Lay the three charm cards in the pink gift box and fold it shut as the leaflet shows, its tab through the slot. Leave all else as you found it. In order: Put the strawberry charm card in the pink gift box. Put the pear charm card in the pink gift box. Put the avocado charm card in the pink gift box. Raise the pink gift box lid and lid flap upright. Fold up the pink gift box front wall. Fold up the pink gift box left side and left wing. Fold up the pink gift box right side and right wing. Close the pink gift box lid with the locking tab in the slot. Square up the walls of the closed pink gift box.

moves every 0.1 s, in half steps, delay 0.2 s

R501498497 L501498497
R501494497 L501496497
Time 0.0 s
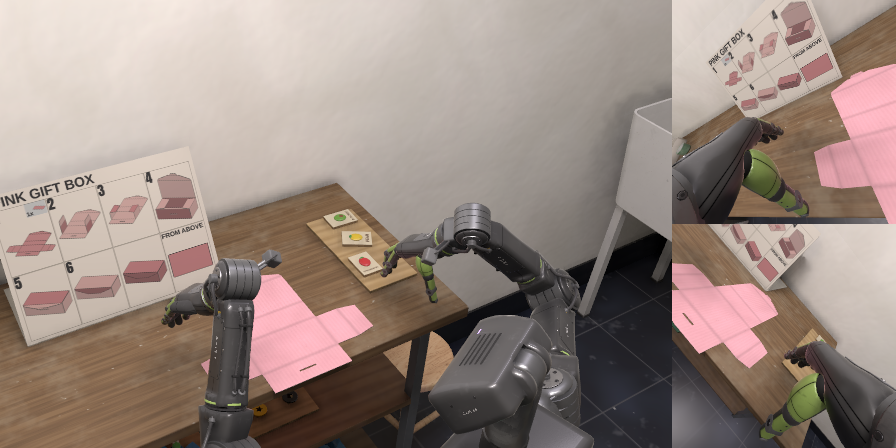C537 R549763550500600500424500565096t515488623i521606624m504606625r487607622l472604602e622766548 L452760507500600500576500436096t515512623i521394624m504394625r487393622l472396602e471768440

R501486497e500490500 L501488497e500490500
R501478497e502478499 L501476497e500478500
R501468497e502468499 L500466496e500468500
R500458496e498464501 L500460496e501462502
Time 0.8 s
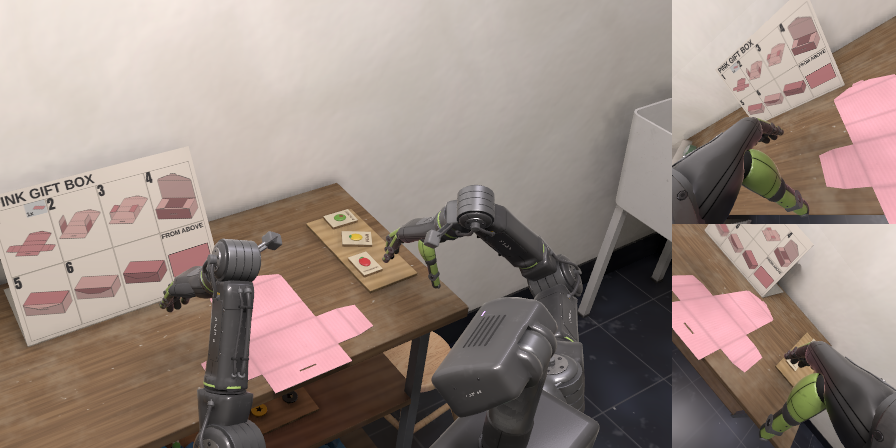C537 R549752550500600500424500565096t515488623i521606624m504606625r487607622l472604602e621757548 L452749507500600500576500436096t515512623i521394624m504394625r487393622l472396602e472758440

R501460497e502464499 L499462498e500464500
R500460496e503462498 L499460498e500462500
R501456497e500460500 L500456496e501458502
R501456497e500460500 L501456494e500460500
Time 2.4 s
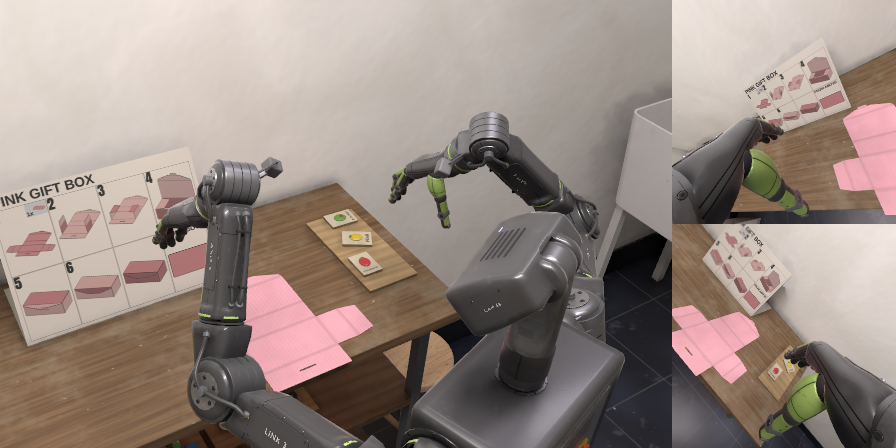C537 R549716550500600500424500565096t515488623i521606624m504606625r487607622l472604602e621721548 L452713507500600500576500436096t515512623i521394624m504394625r487393622l472396602e472722440

R501466497e508464497 L501466494e500468500
R501478497e508474497 L502478496e500478500
R502488496e503488498 L501488497e500488500
hold
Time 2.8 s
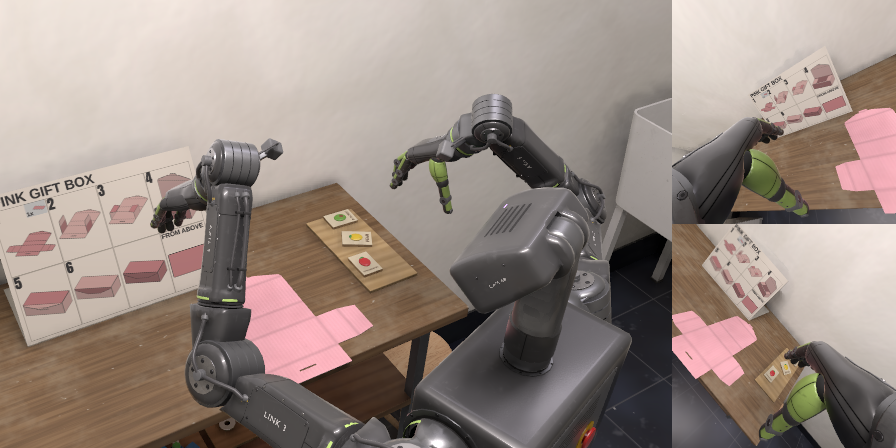C537 R548708550500600500424500565096t515488623i521606624m504606625r487607622l472604602e622712548 L452705507500600500577500436096t515512623i521394624m504394625r487393622l472396602e471714440

hold
hold
B501497504
B503489516
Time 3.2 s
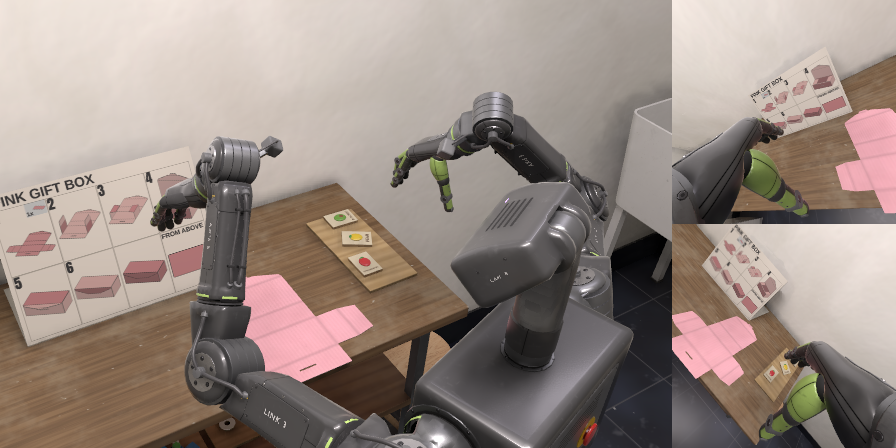C537 R549708550500600500424500565096t515488623i521606624m504606625r487607622l472604602e623711548 L452705507500600500576500436096t515512623i521394624m504394625r487393622l472396602e471712440

B506478531
B509467544
B512459555
B515454564
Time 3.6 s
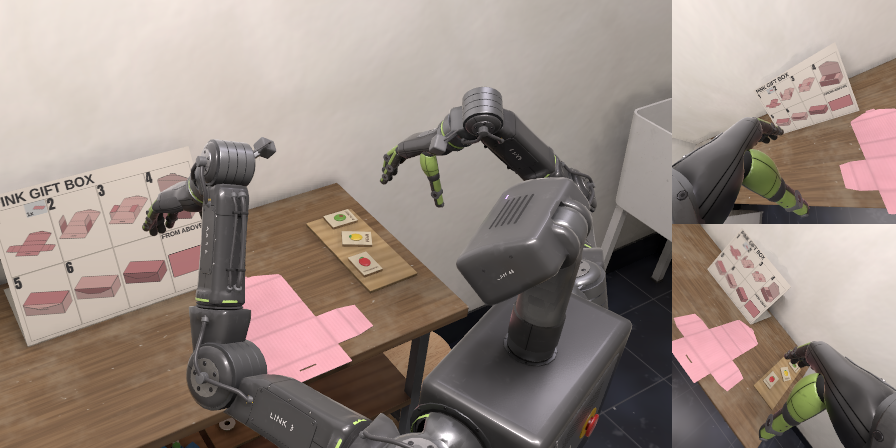C537 R543707553500600500420500560096t515488623i521606624m504606625r487607622l472604602e619711555 L449704504500600500581500441096t515512623i521394624m504394625r487393622l472396602e473712440

B516451568
B516450569
B515452566
B514457560
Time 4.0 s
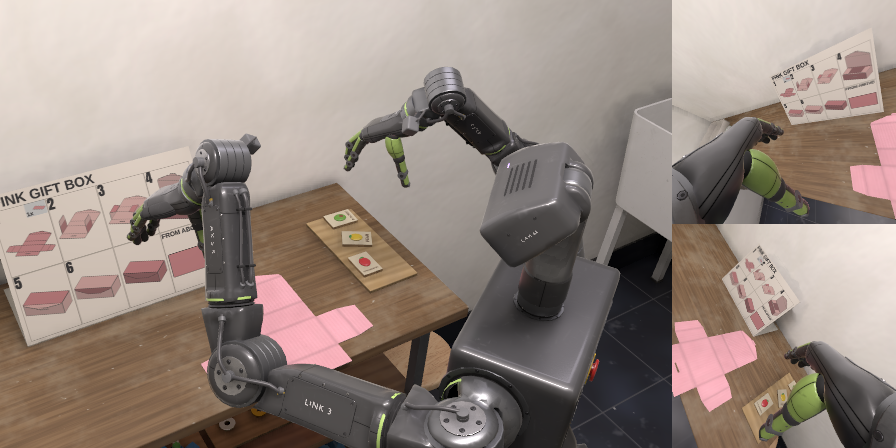C537 R526708567500600500410500543096t515488623i521606624m504606625r487607622l472604602e600711580 L444704500500600500591500458096t515512623i521394624m504394625r487393622l472396602e479712440

B511464550
B508473538
B505484523
B502494509
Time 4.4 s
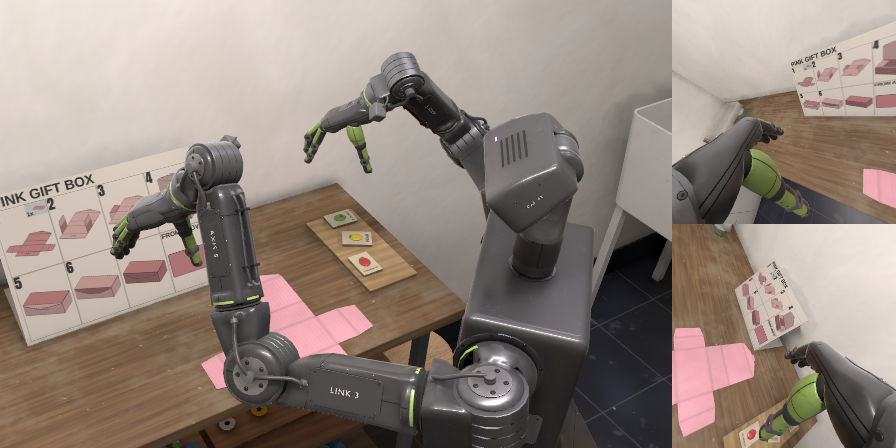C537 R508708574500600500403500526096t515488623i521606624m504606625r487607622l472604602e578711601 L440705494500600500597500474096t515512623i521394624m504394625r487393622l472396602e485712440

hold
hold
R502498500
hold
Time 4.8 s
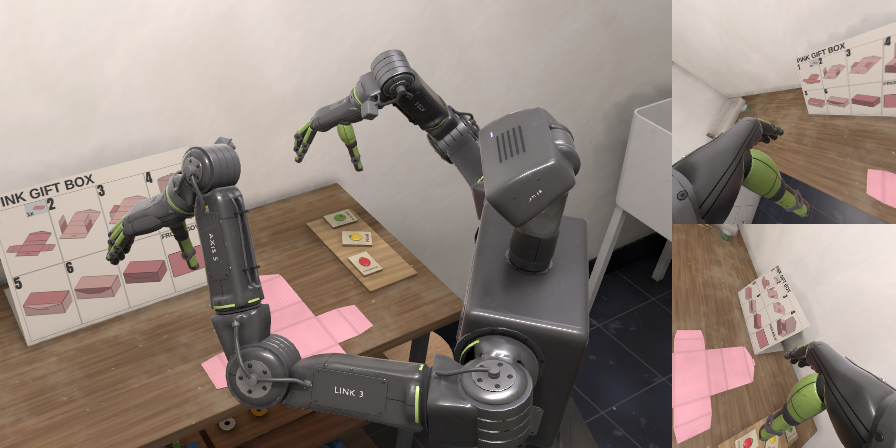C537 R506707573500600500403500523096t515488623i521606624m504606625r487607622l472604602e572710605 L439704491500600500597500477096t515512623i521394624m504394625r487393622l472396602e486712440

hold
hold
hold
hold
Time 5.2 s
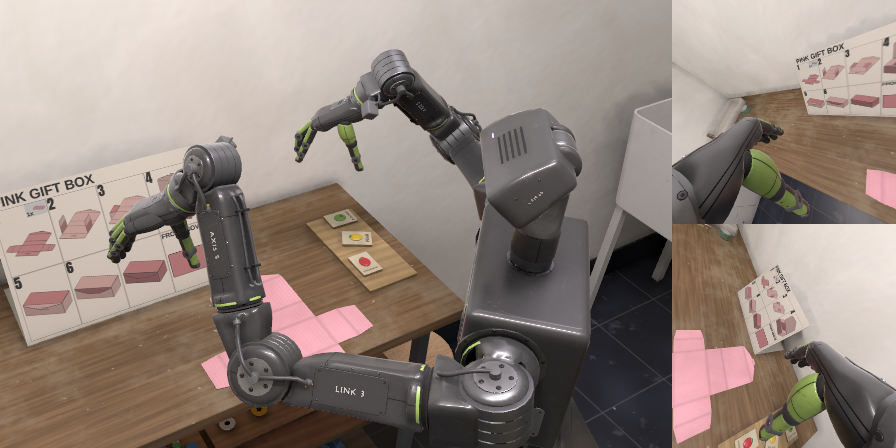C537 R506708574500600500403500524096t515488623i521606624m504606625r487607622l472604602e573711605 L439704492500600500597500477096t515512623i521394624m504394625r487393622l472396602e486712441

hold
E497500
E480499
E450497
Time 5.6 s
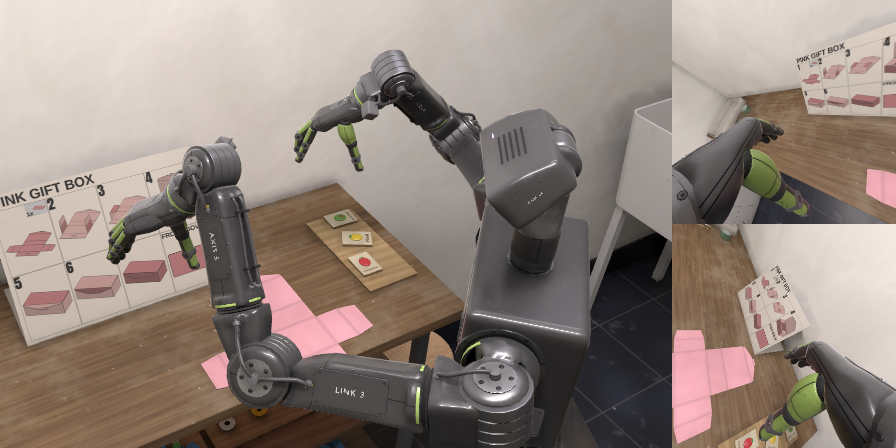C537 R506707574500600500403500524096t515488623i521606624m504606625r487607622l472604602e572711605 L439704492500600500597500477096t515512623i521394624m504394625r487393622l472396602e486712441

E416495
E389493
E377492
E381492
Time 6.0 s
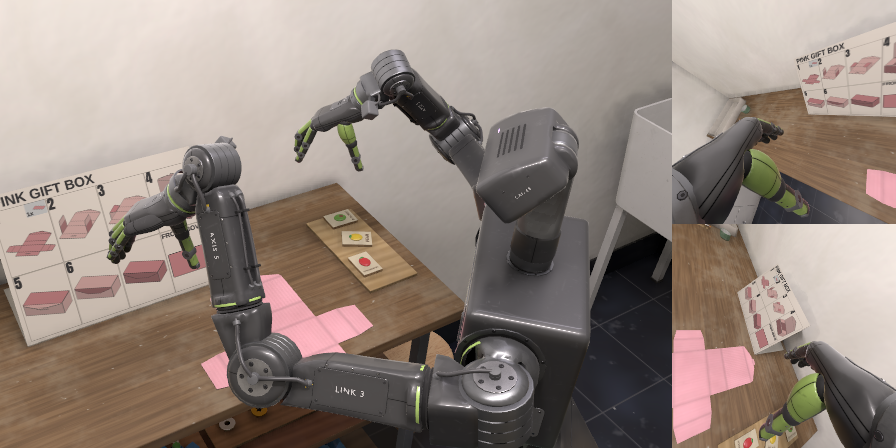C537 R506708574500600500403500524096t515488623i521606624m504606625r487607622l472604602e573711605 L439704492500600500597500477096t515512623i521394624m504394625r487393622l472396602e486712441

E403494
E437496
hold
hold
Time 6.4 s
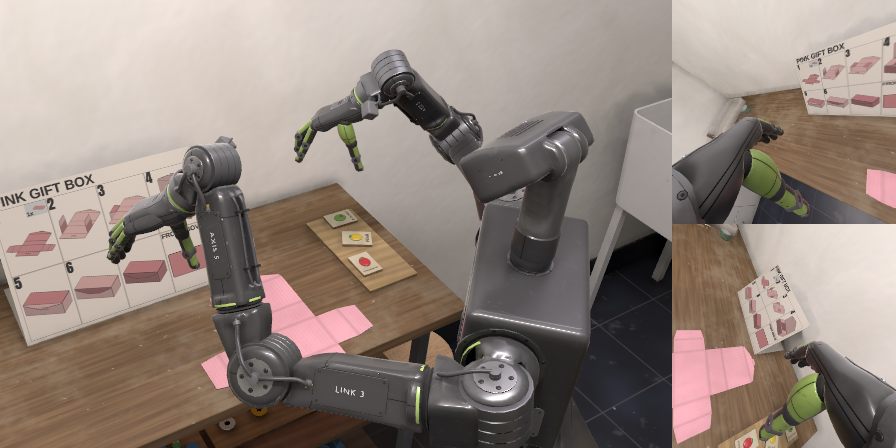C537 R506708574500600500403500524096t515488623i521606624m504606625r487607622l472604602e573711605 L439704492500600500597500477096t515512623i521394624m504394625r487393622l472396602e486712441

hold
hold
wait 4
Ri501500500m501500500r500484501l500495502
Ri502500500r500456492l502471507
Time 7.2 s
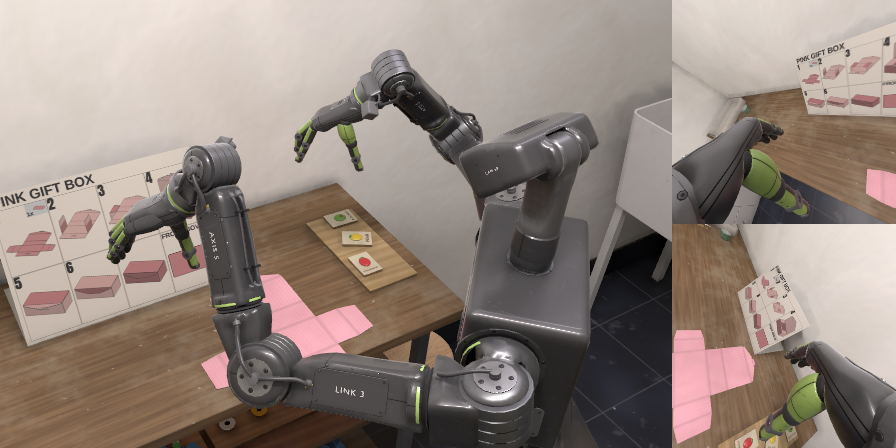C537 R506708574500600500403500524096t515488623i521606624m504606625r487607622l472604602e572711605 L439704492500600500597500477096t515512623i521394624m504394625r487393622l472396602e486712441

Ri502500500m502500500r502439465l506443491
Rr503455448l507443463
Rl504470455
Rl500494469
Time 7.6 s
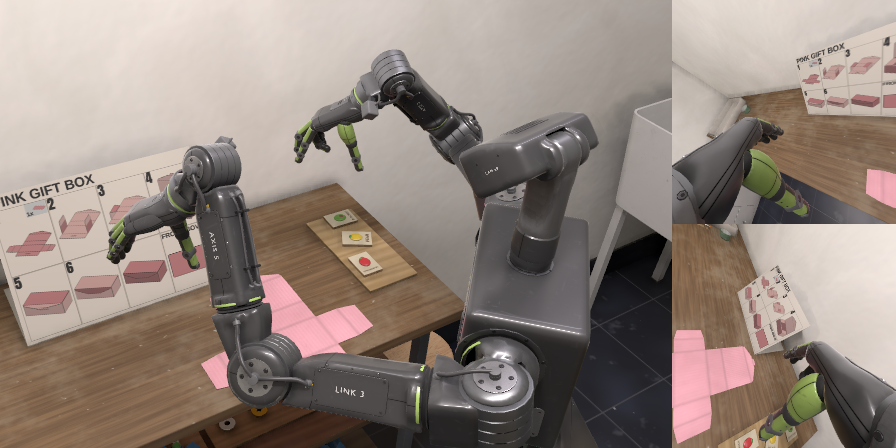C537 R506708574500600500403500524096t515488623i523605624m506606625r489548599l476555602e572711605 L439704492500600500597500477096t515512623i521394624m504394625r487393622l472396602e486712441

Rl500500491
Rr500500496l501500496
R501498496
R501500493497500500500r500500498
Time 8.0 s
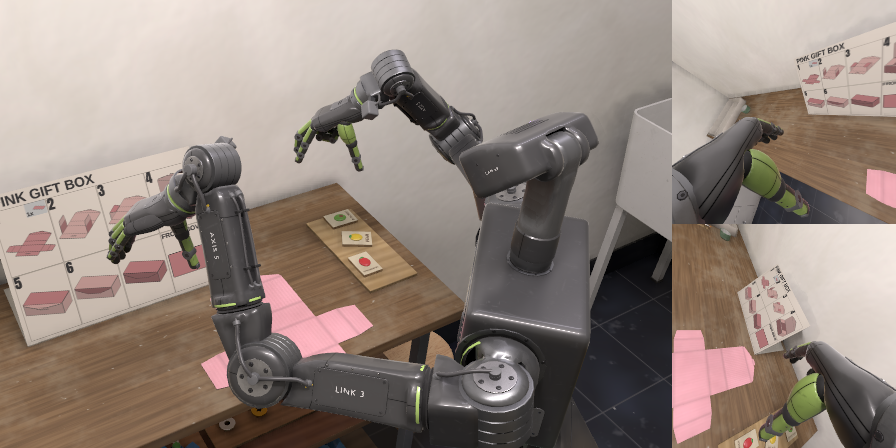C537 R506708574500600500403500524096t515488623i523606624m506606625r490540570l478539562e573711605 L439704492500600500597500477096t515512623i521394624m504394625r487393622l472396602e486712441

R498502486492502501500r500500499
R496502479488502503500e504502501
R494504472482502503500e509502502
R493506467475506503500e513502503
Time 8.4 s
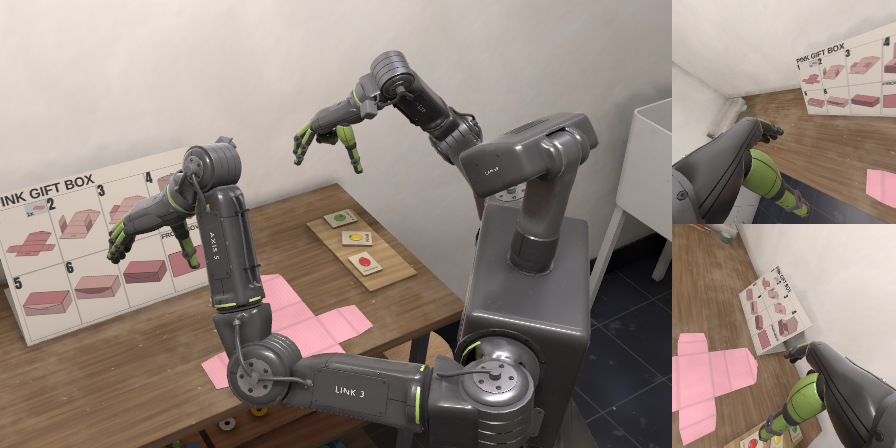C537 R505708572500600495403501524096t515488623i523606624m506606625r490540567l479539560e572711605 L439704492500600500597500477096t515512623i521394624m504394625r487393622l472396602e486712441

R494506459470508502500e513500503
R495506452466508501500e513502503
R494506447459508500500e510508500
R493504441453512498500e516506502
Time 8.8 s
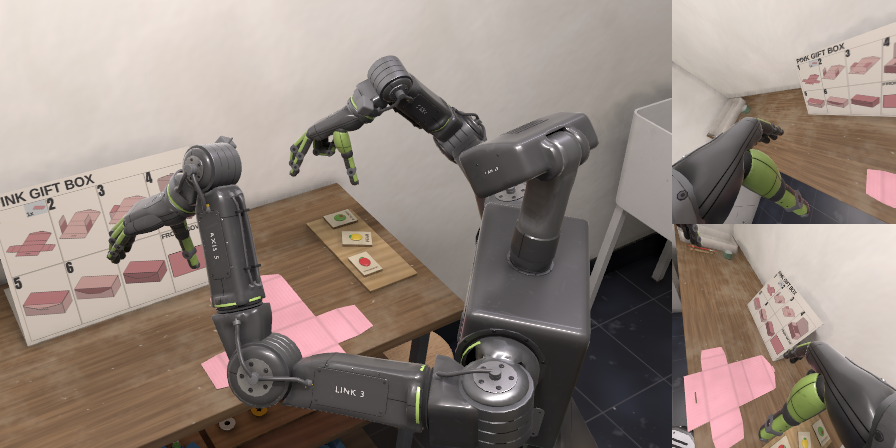C537 R503710564497597476404504528096t515488623i523606624m506606625r490540566l479539560e575711605 L439704492500600500597500477096t515512623i521394624m504394625r487393622l472396602e486712441

R496500438447514496500e519504502
R498494435441516491500e519500502
R501490434434520486500e522502502
R500482436430524482500e522502502
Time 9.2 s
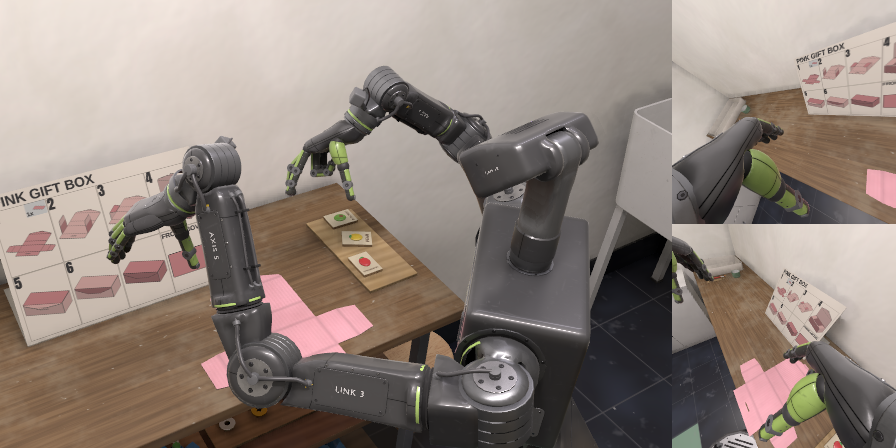C537 R502710549496581442407519533096t515488623i523606624m506606625r490540566l479539560e578712606 L439704492500600500597500477096t515512623i521394624m504394625r487393622l472396602e486712441

R500478439425526476500e520502501
R499472443420528469500e520504501
R496466453416530461500e526498503
R492462465411532454500e523496500
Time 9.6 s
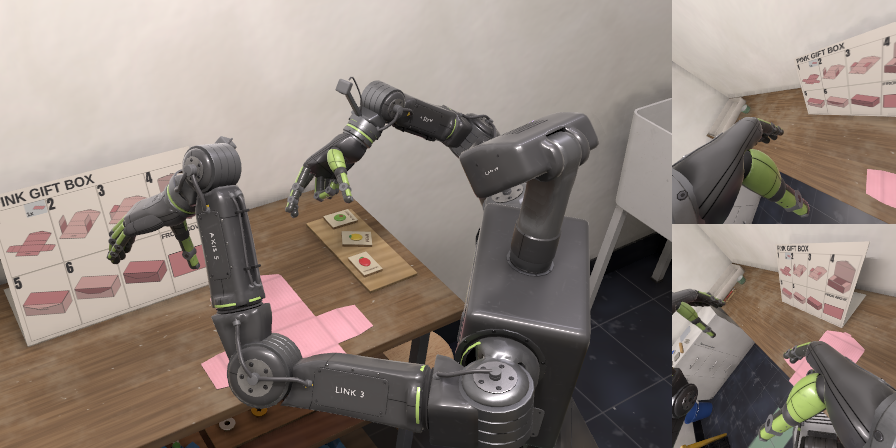C537 R501705535492539408420552529096t515488623i523606624m506606625r490540566l479539560e582712606 L439704492500600500597500477096t515512623i521394624m504394625r487393622l472396602e486712441

R488460477408534449500e527498501
R481464492407534443500e523496500
R475468508403536438500
R470476522402536434500
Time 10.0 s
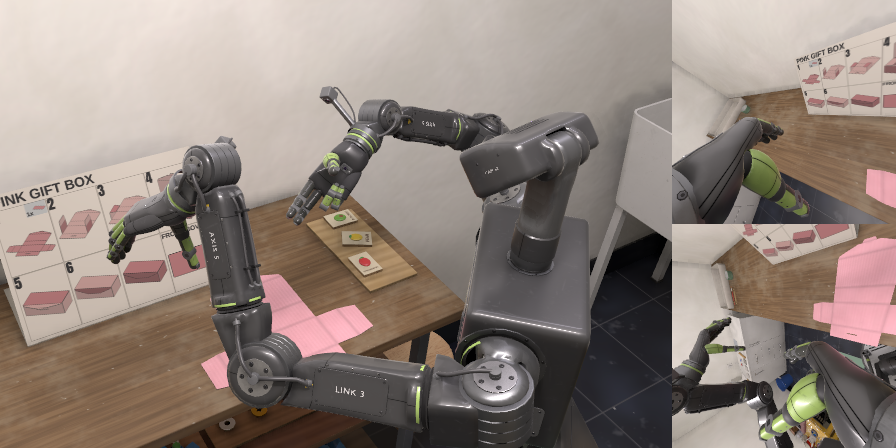C537 R498695528471479407451587496096t515488623i523606624m506606625r490540566l479539560e588711607 L439704492500600500597500477096t515512623i521394624m504394625r487393622l472396602e486712441

R466488537398536432500
R463502547397536430500
R464516558397538430500
R466532568397540430500
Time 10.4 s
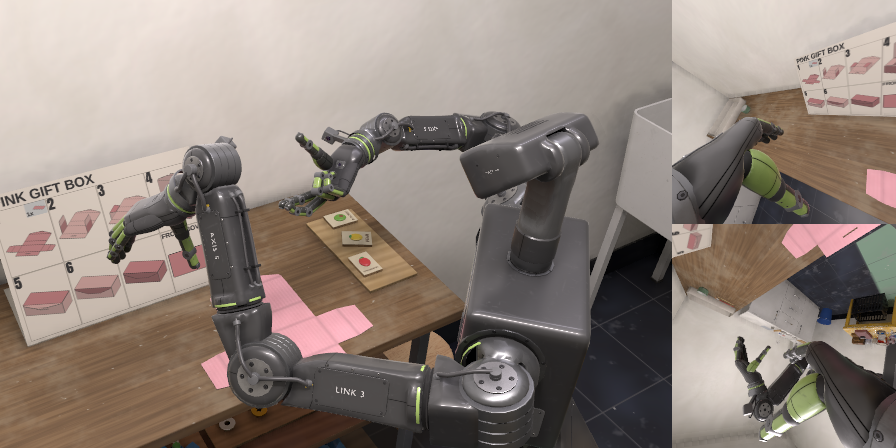C537 R489690537429449452487577437096t515488623i523606624m506606625r490540566l479539560e593710607 L439704492500600500597500477096t515512623i521394624m504394625r487393622l472396602e486712441

R472548570396540432500
R480562573395542436500
R490574577397546440500
R502584574400550443500
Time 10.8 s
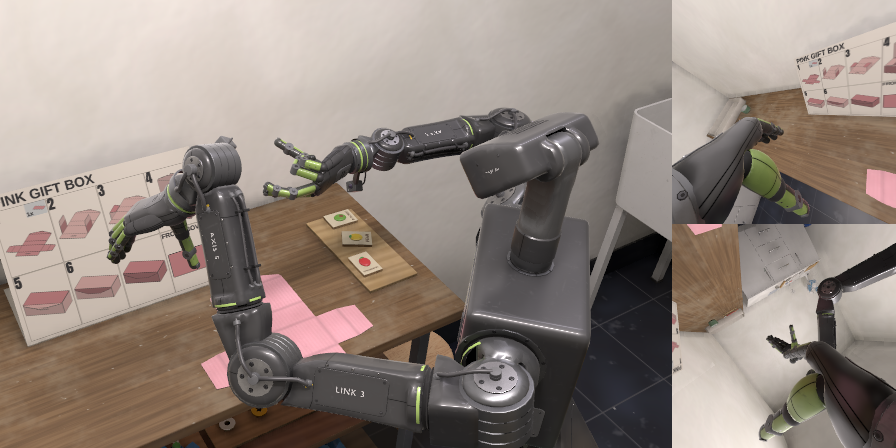C537 R480700555402481510487513402096t515488623i523606624m506606625r490540566l479539560e598707606 L439704492500600500597500477096t515512623i521394624m504394625r487393622l472396602e486712441

R516590569403554448500
R527596565409556453500
R538596561416560458500
R547594556422562463500
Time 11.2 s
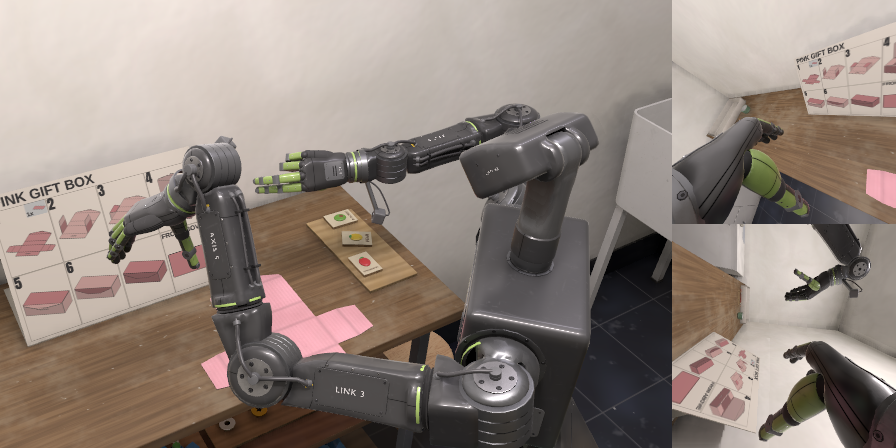C537 R482723573418543538445457428096t515488623i523606624m506606625r490540566l479539560e603705606 L439704492500600500597500477096t515512623i521394624m504394625r487393622l472396602e486712441

R557590548429564467500
R563584543438564468500
R568578537446564472500
R572570532453562475500
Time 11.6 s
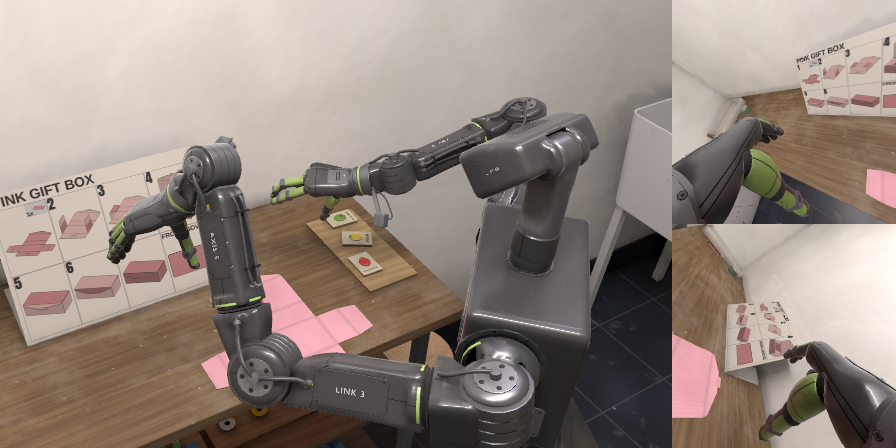C537 R494746586453583531412453492096t515488623i523606624m506606625r490540566l479539560e606700605 L439704492500600500597500477096t515512623i521394624m504394625r487393622l472396602e486712441

R571560526461560479500
R571550521468556479500
R567544515474552482500
R561536513481546485500
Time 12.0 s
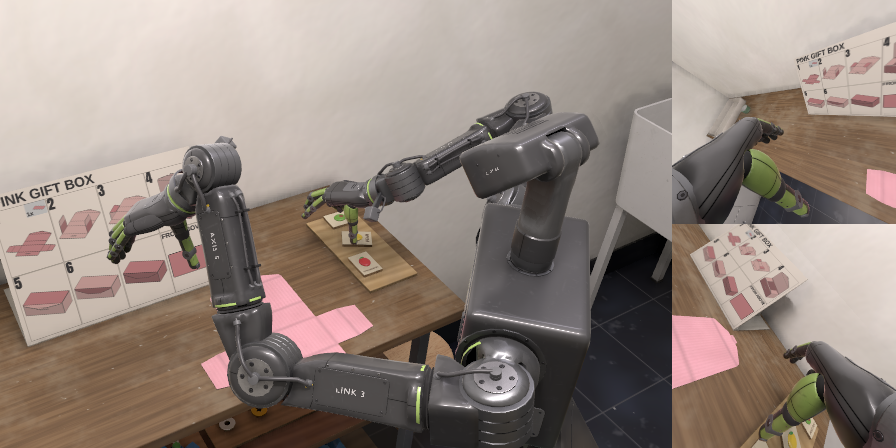C537 R511762593480597514415476547096t515488623i523606624m506606625r490540566l479539560e608697604 L439704492500600500597500477096t515512623i521394624m504394625r487393622l472396602e486712441

R555528511486540486500
R551522507489534488500
R542516505492528491500
R532510502493522492500
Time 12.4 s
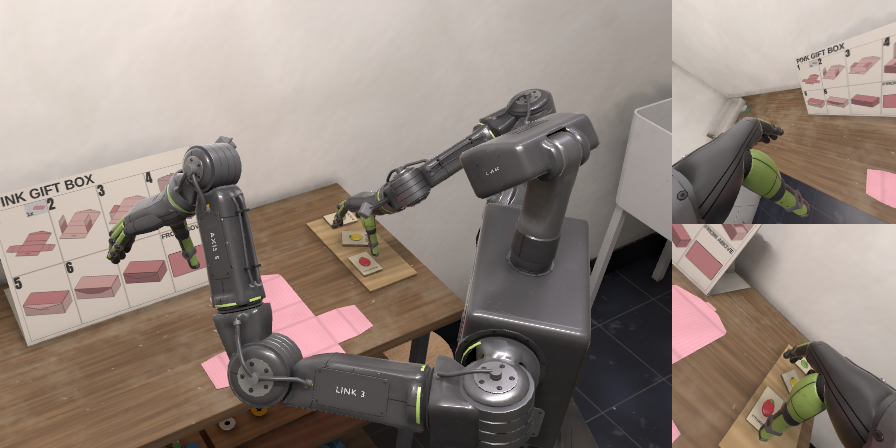C537 R524771596495600504435494576096t515488623i523606624m506606625r490540566l479539560e609695604 L439704492500600500597500477096t515512623i521394624m504394625r487393622l472396602e486712441

R523506500497516495500
R513502500500508497500
hold
hold
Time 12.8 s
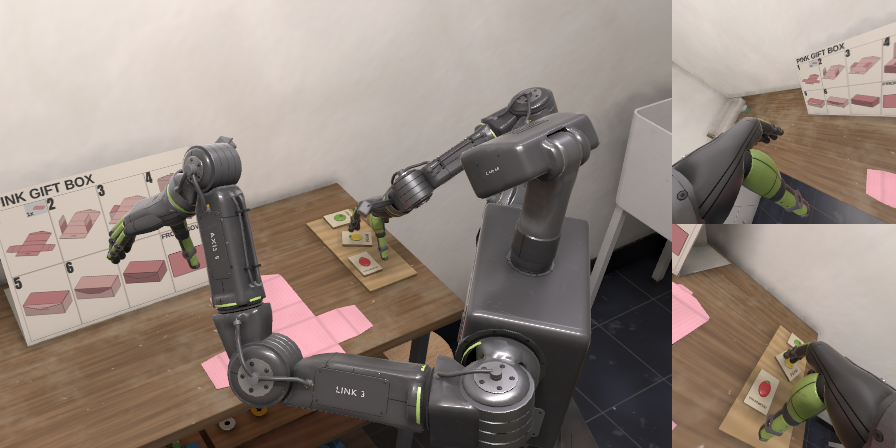C537 R531773596499600500447500585096t515488623i523606624m506606625r490540566l479539560e610694604 L439704492500600500597500477096t515512623i521394624m504394625r487393622l472396602e486712441

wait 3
R504496495
R504494495
hold
hold
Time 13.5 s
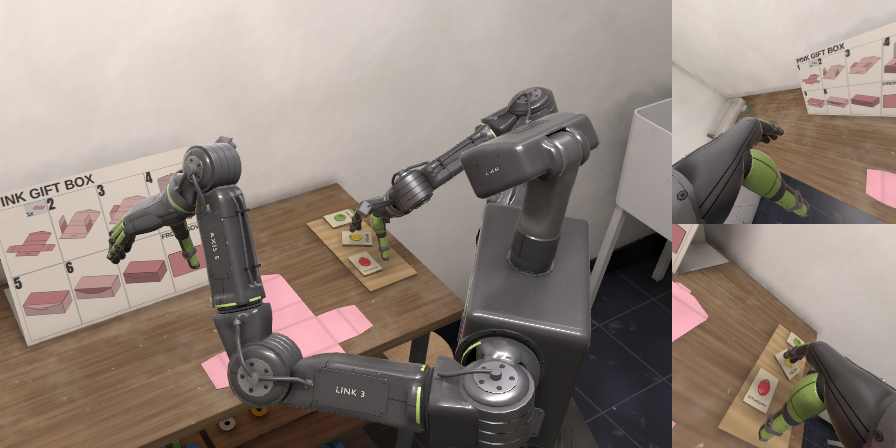C537 R531773596500600500447500585096t515488623i523606624m506606625r490540566l479539560e610694604 L439704492500600500597500477096t515512623i521394624m504394625r487393622l472396602e486712441

R500498497
R500500497t500505501i500493501m500495500
R498512499500502500500i500492501
R498526499t500505501m500495500
R497540500t500503501i501500500m500499500
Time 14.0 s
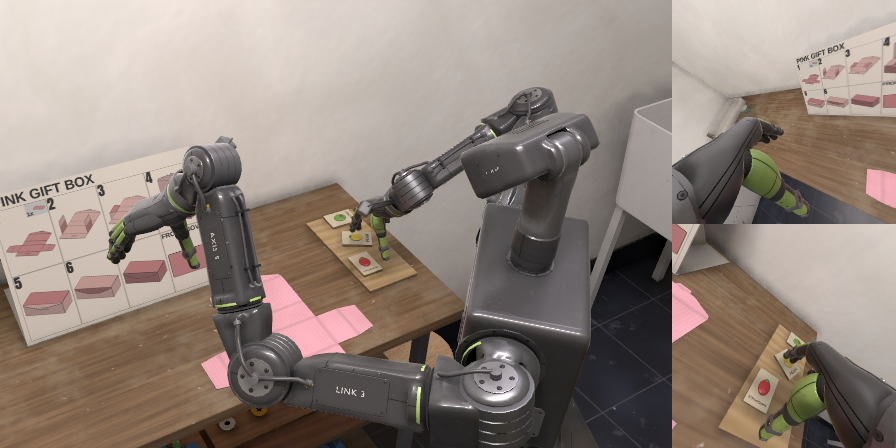C537 R531773596500600500447500585096t515489623i523603625m506605625r490540566l479539560e610694604 L439704492500600500597500477096t515512623i521394624m504394625r487393622l472396602e486712441

R496546502500502500500t500509502i500497501m500496501r500501499l500500499
R498544499t500503500i500499500m500497500
R501536498t500507501i500495501m500496500
R501526498t500515501i500491501m500492500r500500497l500500498
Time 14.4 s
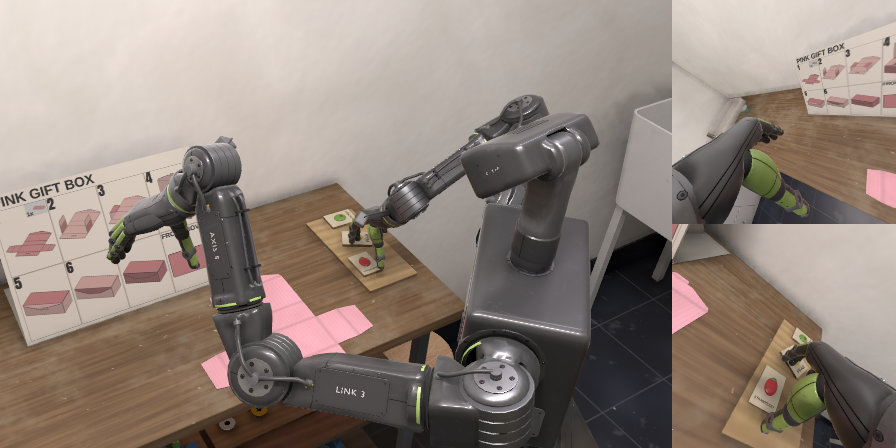C537 R530780597500600500448500585090t515494625i524598625m506601625r490540566l479539560e607700605 L439704492500600500597500477096t515512623i521394624m504394625r487393622l472396602e486712441

R502518497t500497499i500502500m501500500r500500501l500500501
Ri500505499m500502500l500500501
Rt500489498i500506499m500505500
R501504498m500504500
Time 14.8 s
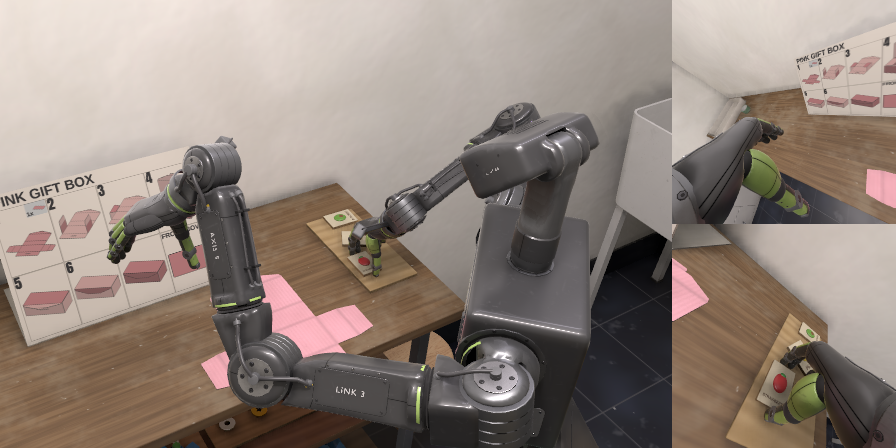C537 R530788597500600500448500586071t515506626i524591627m506594625r490540564l479539558e605704605 L439704492500600500597500477096t515512623i521394624m504394625r487393622l472396602e486712441

R501504498t500499500
Rm500505500
hold
R501504498m501506501
R501506498
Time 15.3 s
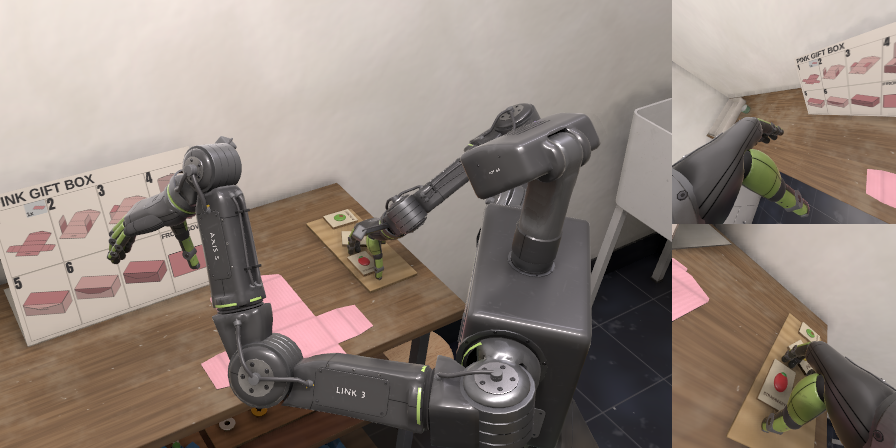C537 R530788597500600501448499586085t515496624i524597626m506596625r490541566l479539560e605704605 L439704492500600500597500477096t515512623i521394624m504394625r487393622l472396602e486712441

Rm501506501
R501506498498500499500
hold
Rm500506501
hold
Rt500505500i500496500m500497501
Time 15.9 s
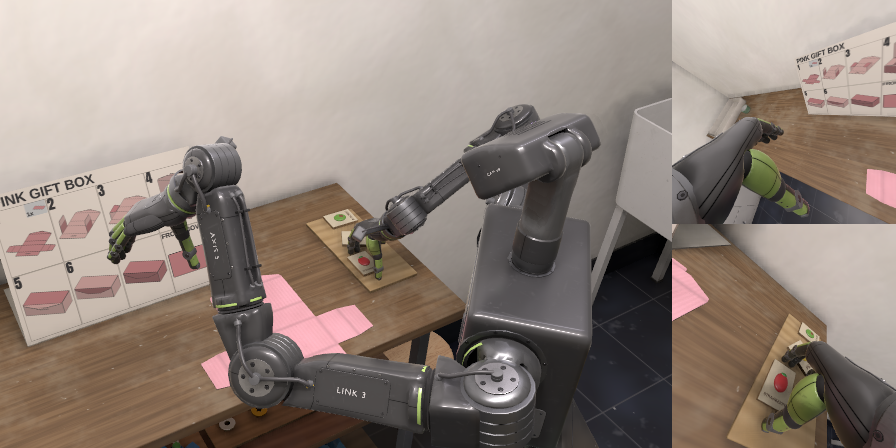C537 R530788597499600502449498586086t515496624i524597626m506597625r490541566l479539560e605705605 L439704492500600500597500477096t515512623i521394624m504394625r487393622l472396602e486712441

Rm500496500
Rt500505500i500496500m500495500
Rt500506500i500497499m500495500
Rt500507501i500496500m500494501
Rt500507501i500495500
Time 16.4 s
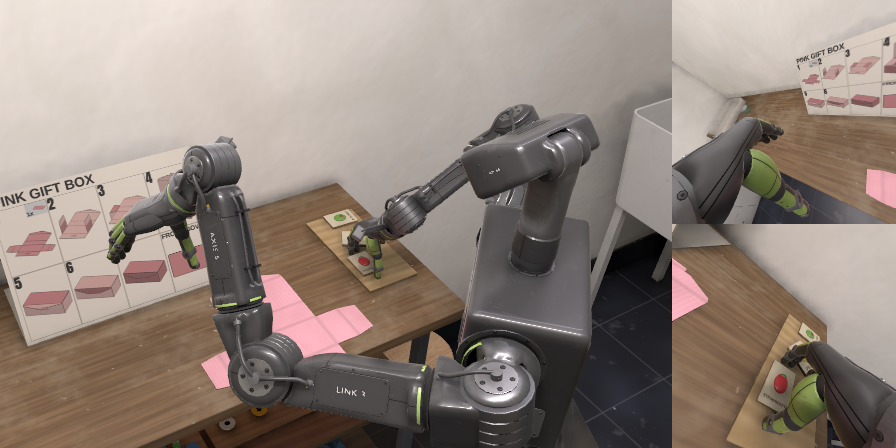C537 R530788597499600502448498586082t515497624i523593626m506596625r490541566l479539560e605705605 L439704492500600500597500477096t515512623i521394624m504394625r487393622l472396602e486712441

Rt500507500i500494500m500499500
Rm500499500
R504506495t500506500i500495500
Rt500507500i500494500
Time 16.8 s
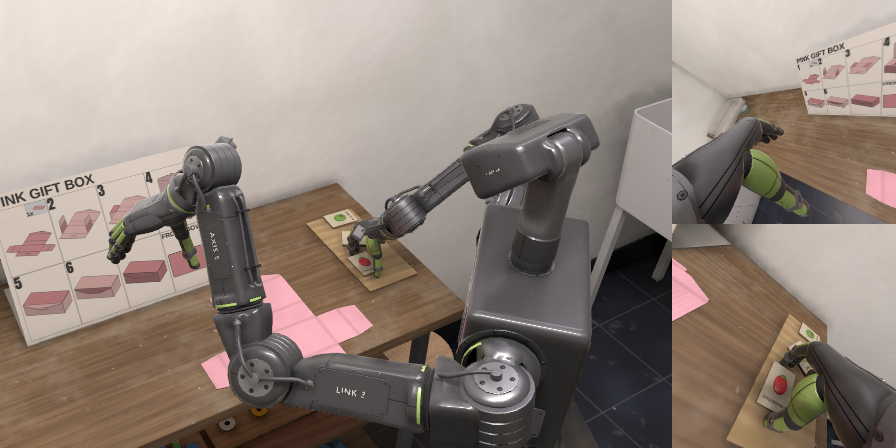C537 R530788597500600501448499586076t515501624i523588625m506596625r490541566l479539560e605705605 L439704492500600500597500477096t515512623i521394624m504394625r487393622l472396602e486712441

Rt501508501
hold
Ri500497501m500496501r500500499
Rt501516500i499493500m500491500r500500497l500501498
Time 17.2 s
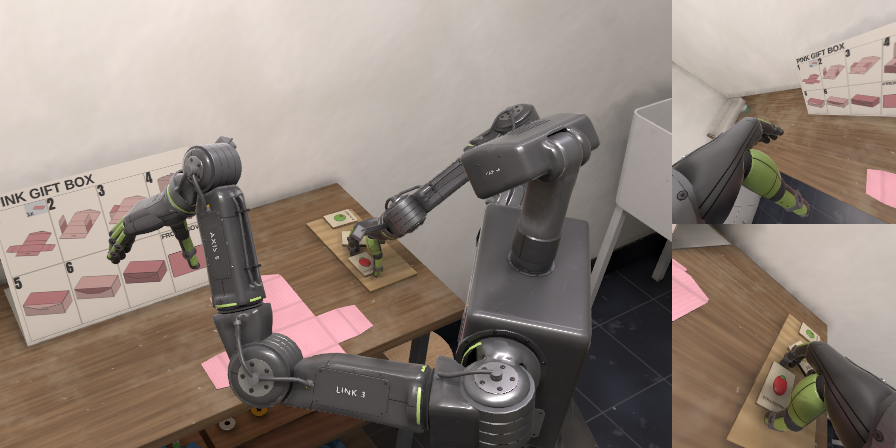C537 R530788597499600501449499586073t514503624i524586625m506596625r490541566l479539560e605705605 L439704492500600500597500477096t515512623i521394624m504394625r487393622l472396602e486712441

Rt501525499i499488500m500487500l501500497
Rt502526498i499487499r500500497l501501497
Rt502526497i499484499r500500497l501501498
Ri499483499r500500497l500500498
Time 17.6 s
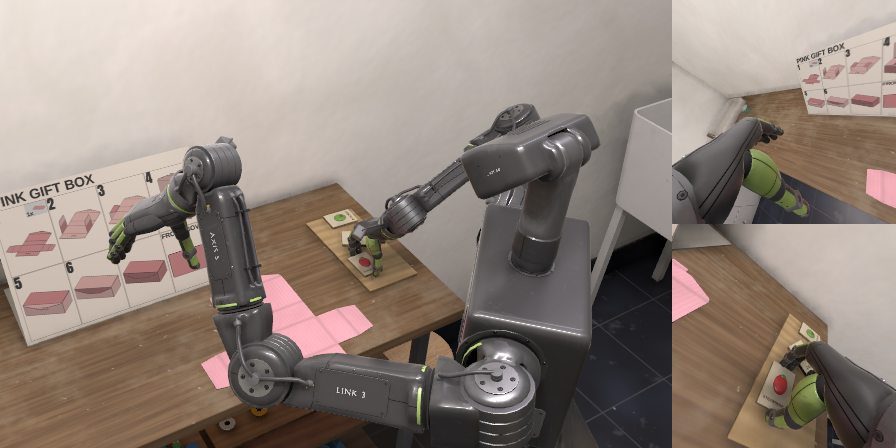C537 R530788597500600501448499586066t514506625i523586625m506588625r490541564l479539557e605705605 L439704492500600500597500477096t515512623i521394624m504394625r487393622l472396602e486712441

Rr500500497l500500498
hold
Rt502525497r500500497l500501498
hold
hold
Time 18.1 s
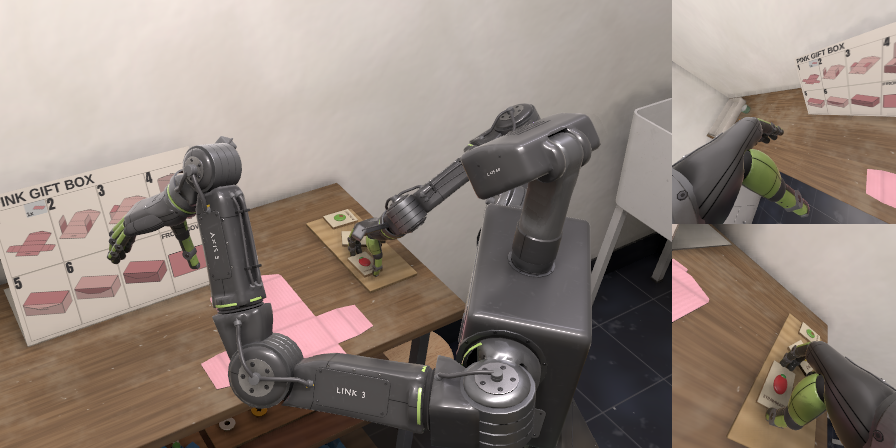C537 R530788597500600501449499586065t514507624i524586625m506588625r490540560l479540554e605705605 L439704492500600500597500477096t515512623i521394624m504394625r487393622l472396602e486712441

R504502498r499501498l500501498
R502494497
R501474496
R495452491r500502499
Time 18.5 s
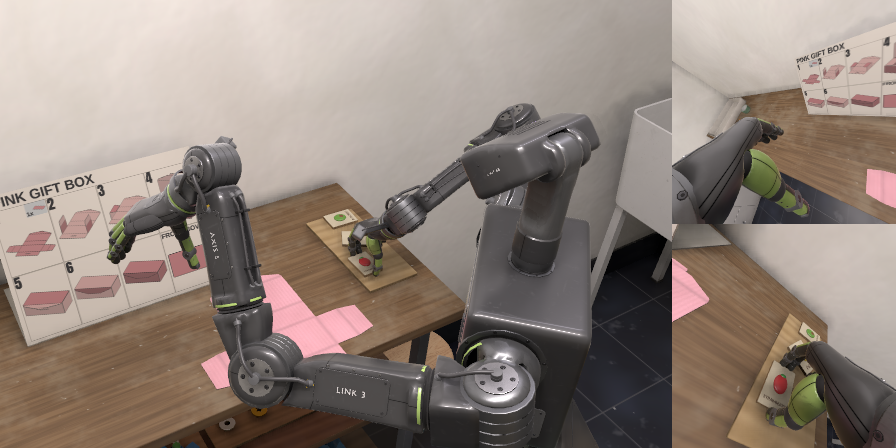C537 R530788597500600501448499586065t514508624i524586626m506588625r490541557l478541552e605704605 L439704492500600500597500477096t515512623i521394624m504394625r487393622l472396602e486712441

R481448472
R466456450
R450472432
R437486419
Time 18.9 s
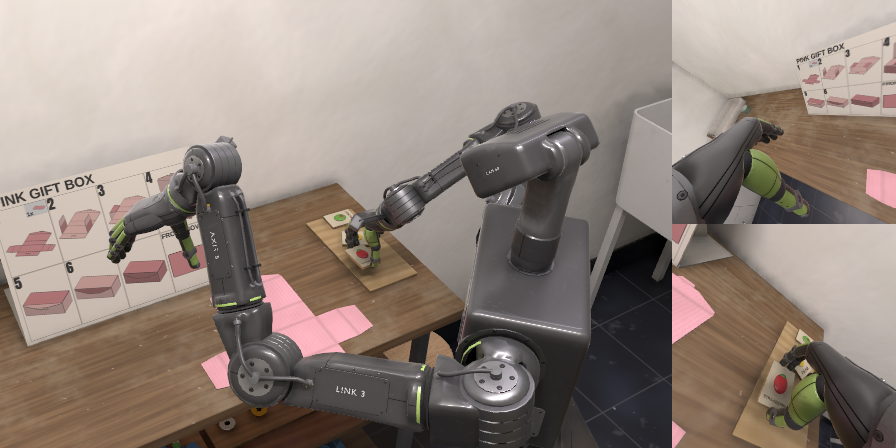C537 R527779593500600500449500586065t514508624i524587626m506588625r490543556l478542551e605703605 L439704492500600500597500477096t515512623i521394624m504394625r487393622l472396602e486712441

R432492415
R433492413500500500500t504524497i498482498e390598471
R435492412497500500500
R435492412
